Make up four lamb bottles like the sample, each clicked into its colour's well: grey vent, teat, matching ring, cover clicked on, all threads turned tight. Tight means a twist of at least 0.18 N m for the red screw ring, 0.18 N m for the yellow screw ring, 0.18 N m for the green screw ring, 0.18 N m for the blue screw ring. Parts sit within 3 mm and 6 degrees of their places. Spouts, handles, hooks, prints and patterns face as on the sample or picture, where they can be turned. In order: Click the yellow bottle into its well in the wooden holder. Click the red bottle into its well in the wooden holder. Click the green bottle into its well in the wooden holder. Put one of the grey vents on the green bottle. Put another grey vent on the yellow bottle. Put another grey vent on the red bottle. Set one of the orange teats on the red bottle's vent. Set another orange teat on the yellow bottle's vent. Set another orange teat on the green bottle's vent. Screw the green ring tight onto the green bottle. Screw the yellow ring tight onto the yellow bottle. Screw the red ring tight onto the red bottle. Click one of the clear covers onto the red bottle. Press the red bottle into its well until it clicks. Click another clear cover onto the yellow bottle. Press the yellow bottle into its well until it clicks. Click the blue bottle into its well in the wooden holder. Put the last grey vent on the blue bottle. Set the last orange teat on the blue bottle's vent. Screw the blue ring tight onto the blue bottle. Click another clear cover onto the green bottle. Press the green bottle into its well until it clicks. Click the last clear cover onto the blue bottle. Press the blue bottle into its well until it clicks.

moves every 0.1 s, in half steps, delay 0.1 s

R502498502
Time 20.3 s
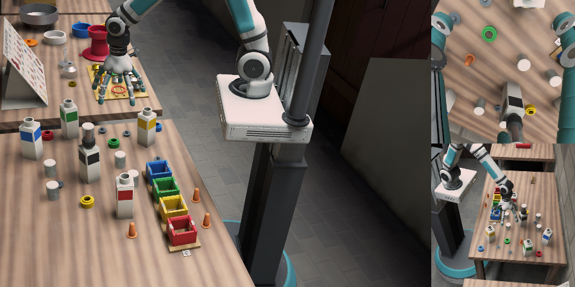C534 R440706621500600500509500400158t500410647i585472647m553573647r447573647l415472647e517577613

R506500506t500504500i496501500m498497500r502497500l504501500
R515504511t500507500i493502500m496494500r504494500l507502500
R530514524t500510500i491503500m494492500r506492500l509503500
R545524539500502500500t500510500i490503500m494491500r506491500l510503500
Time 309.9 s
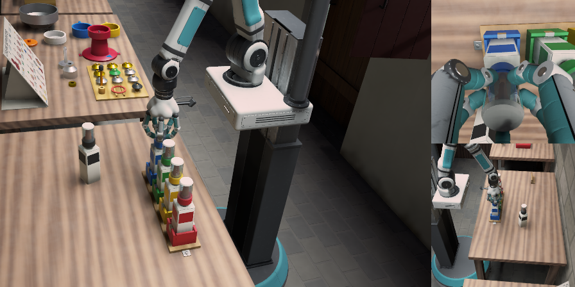C534 R482721582500600499441499420034t500477645i521492645m515520645r484521645l476490645e528573613

R496508501i500500499r500501500
R496508501t500500499i500500499m500500499r500500499
R497506504t500500499i500501500r499501499l499500500
R497510504t500498499i502500500m502502500r498502500l497500500
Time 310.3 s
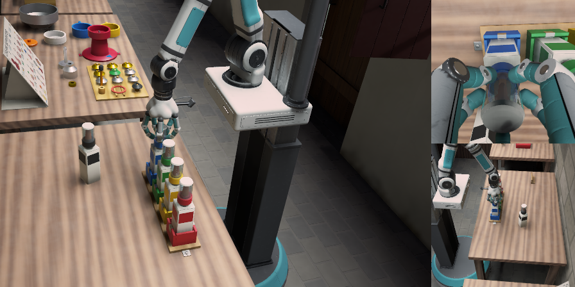C534 R482722582500600500441500420037t500474646i524491645m516521645r484522645l474490645e526573613

R498516502
R498520502t500498500m501502500r499501500l499500500
R500516502m500501500r501500500l501500500
R502510502m499499500r501499500
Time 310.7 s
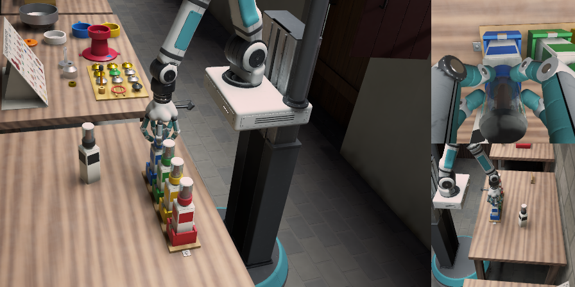C534 R482726582501600500441500419042t500472645i526491645m518523645r482524645l472490645e523575610

Rt500501500l502501500
hold
Rr501498500
Rt500500501i500501500m499500500r501499500l500501500
R500502502t500506498i491503497m494492497r506492497l508504497
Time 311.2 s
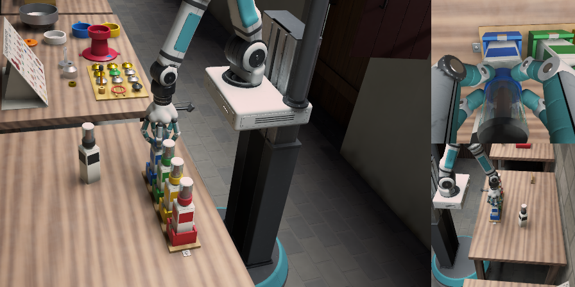C534 R482727582500600500441500420041t500471646i527491645m517523645r483523645l473490645e522575610

R500504502t500513494i482506492m489485492r511485491l517507492
R500504502t500515493i480506490m488483490r513483490l519507490
R499504504m488485490r512484490
R499506504
hold
R500502502m489485491r510484491l518507491
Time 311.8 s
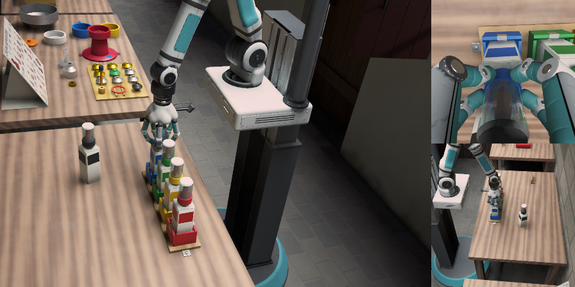C534 R482727582500600500441500420037t500473645i525492645m516521644r485522645l475490644e522575610

R500498502
R500492502
R500486502
R499486504
hold
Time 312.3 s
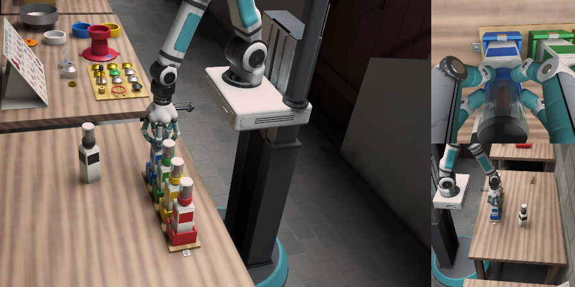C534 R482725582500600500441500419037t500473645i525492645m516521645r485522645l475490645e523574611

hold
hold
Ri481504490r509483490
hold
R502498502
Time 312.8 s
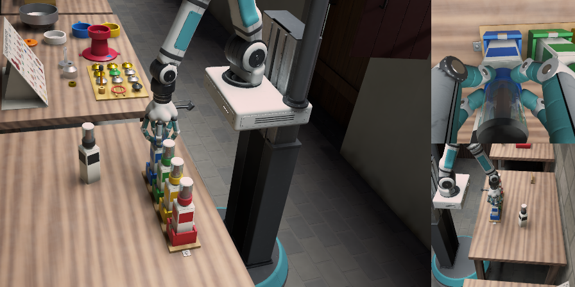C534 R482725582500600500441500420037t500473645i525492645m516521645r484522645l475490645e524574611

R504498503
hold
hold
hold
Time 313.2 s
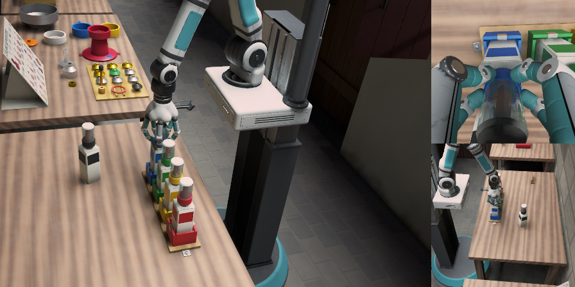C534 R482725582500600500441500419037t500473645i525492645m516521645r484522645l475490645e524574611

R500508502
R500516502
R502522502
R501526504
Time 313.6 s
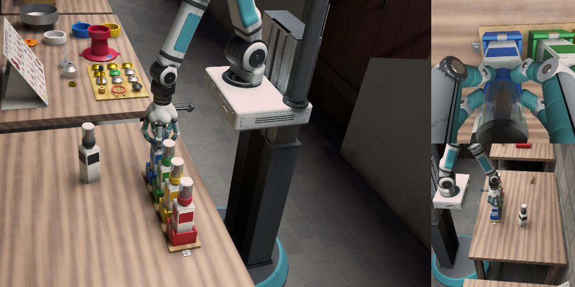C534 R482727581500600500441500420037t500473645i525492644m515521644r484522644l475490644e522575610

R501534504i482506491m489485491r512484491l518508491
R501538504
R501536504
hold
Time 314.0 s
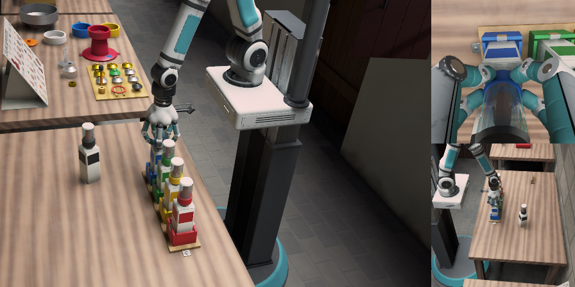C534 R482728582499600499441499420037t500473645i525492643m516521643r485522644l475490644e520576609

hold
hold
R499516504500502498500t500510495i486504494m491489494r508488494l514506494
R499504504500504498500t500503498i495502498m497496498r503496498l505502498
Rt500499500i499500500m499500500r500499500l501500500
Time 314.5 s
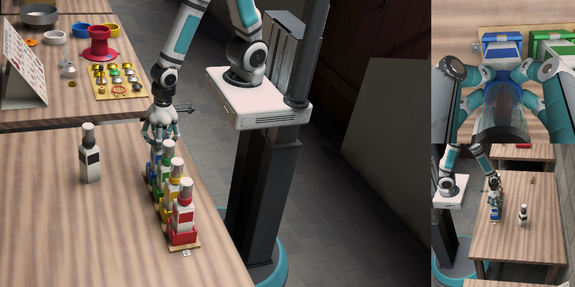C534 R482728582500600499439500421038t500472645i526491644m517521644r485522644l474490644e521576609

Ri500500499m499500500r499500500l499500500
Rm500501500r499500500
Rt500499500i500500499r499500500l499500500
R502504502t500497500i502500500m501502500r498502500l498499500
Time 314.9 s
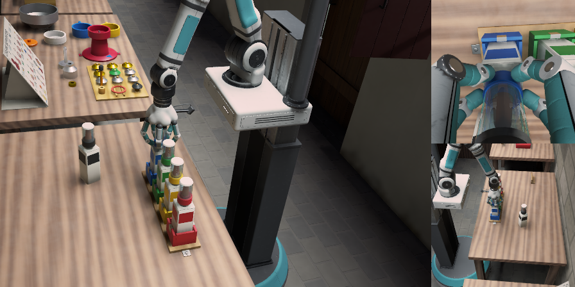C534 R482729582500600500439500421041t500471645i527491643m518522644r484524644l473489644e521576609

Rl497499500
R500492502500498500500i502500501m501502500l498499500
R500474502500496500500t500498500i502499501r499502500l498500500
R502450502t500497501i503499502m502503501r498502501l497500501
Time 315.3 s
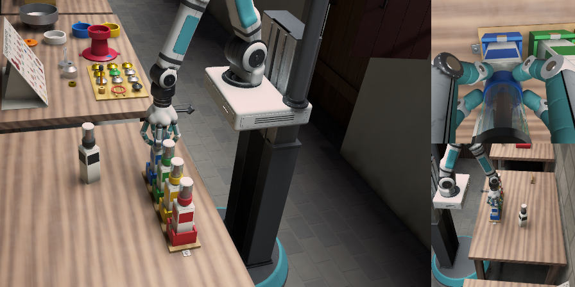C534 R482725582500600500441500420047t500468645i529491644m519524644r482526644l470488644e522575610

R503430505t500497501i504498502m502504502r497503502l496501502
R501420504t500497501m502504502
R500424502i503499501r498502501l497500501
R500444502
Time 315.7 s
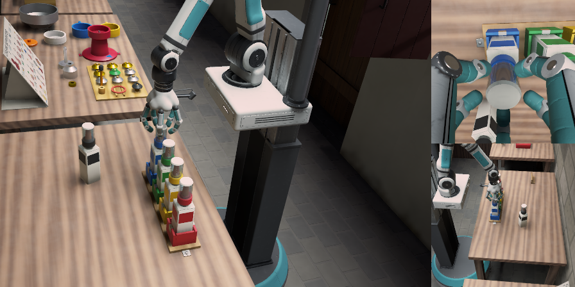C534 R482709582500600499441500420054t500464646i533489646m521528646r480528646l467489646e536570620

R500466502
R500484502
hold
hold
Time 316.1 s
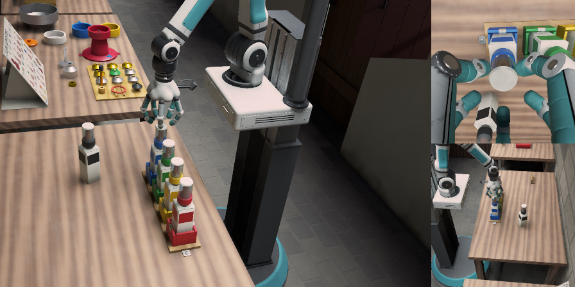C534 R482706582500600500441500420055t500464646i534489646m521528646r479529646l466489646e540570622

hold
hold
R500500502
R498500502
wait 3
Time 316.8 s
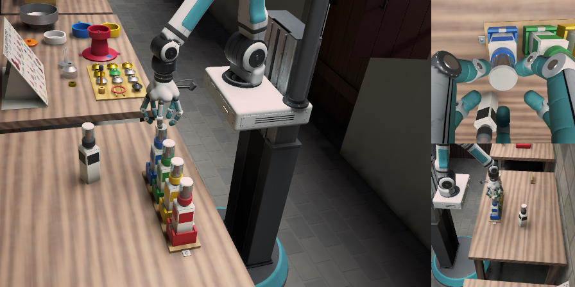C534 R482706582500600500441500420055t500464646i534489646m521528646r479529646l466489646e539570622

R502490502t500496500i504499500m503504500r497504500l496499500
R502478502t500492500i508497500m505507500r495506500l493498500
R506462501t500489500i510497500m507509500r494509500l490497500
R515448497t500489500i511496500m507510500r493509500l489497500
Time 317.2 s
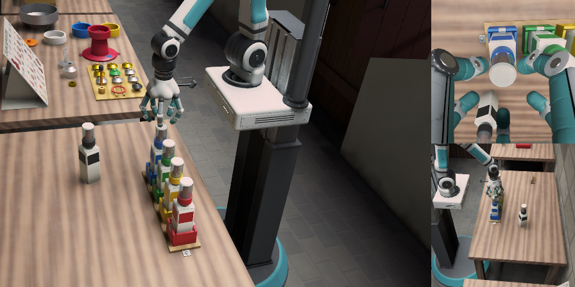C534 R482702581500600500441500420068t500457646i540487646m525534646r475534646l460487646e543569624

R535446488t500489500i511496500m507510500r493510500l489496500
R552452481t500489500i512496500m507510500r493510500l488496500
R557462478500500500500t500488500i512496500m507510500r493510500l488496500
R553472479t500488500i512496500m507510500r493510500l488496500
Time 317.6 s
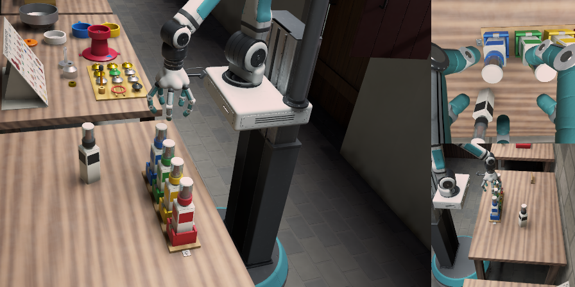C534 R493691577499600500441500420099t500442646i555482647m534547646r466547647l445482646e554569633

R537484484t500489500i512496500m507510500r493510500l489496500
R522490492t500489500i512496500m507510500r493510500l489496500
R511496498t500489500i511496500m507510500r493510500l489496500
Rt500488500i511497500m507510500r493510500l488497500
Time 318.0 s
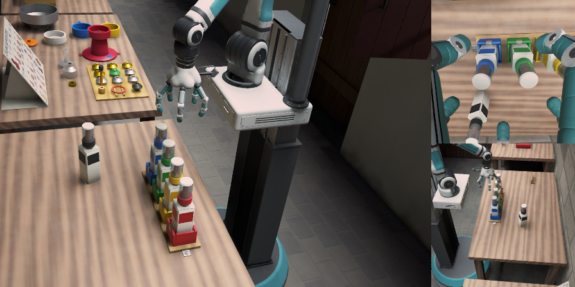C534 R498689575500600500441500420128t500428647i568477647m542558647r458558647l432477647e557570636

Rt500489500i511497500m507509500r493509500l488497500
R498498502t500488500i511497500m507509500r493509500l489497500
Rt500490501i511496500m507509500r493509500l489496500
Rt500491500i509497500m505507500r495507500l492497500
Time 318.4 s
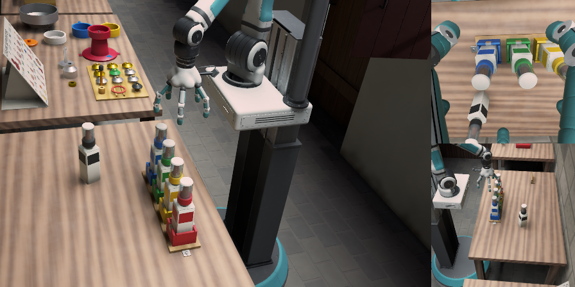C534 R498689575500600500441500420157t500413647i583473647m551570647r449570647l417473647e557570636

Rm503504500
hold
hold
hold
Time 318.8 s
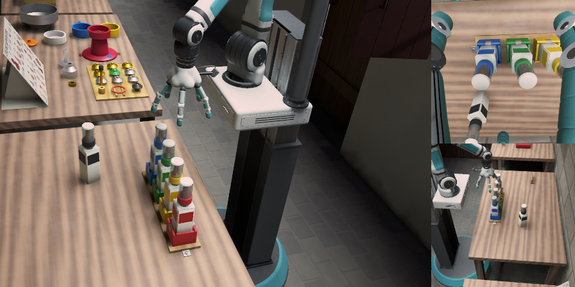C534 R498689575500600500441500420158t500409647i586472647m553573646r447573647l415472647e556570636

hold
hold
hold
hold
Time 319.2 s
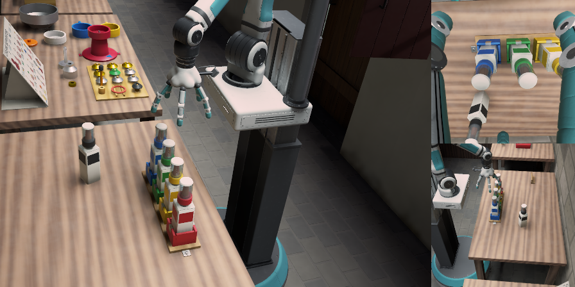C534 R498689575500600500441500420158t500409647i586472647m553573647r447573647l415472647e556570636

hold
hold
hold
hold
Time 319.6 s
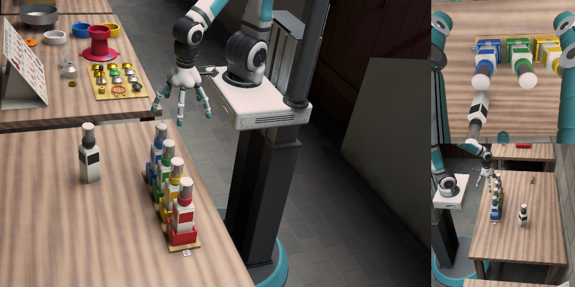C534 R498689575500600500441500420158t500409647i586472647m553573647r447573647l415472647e556570636

done
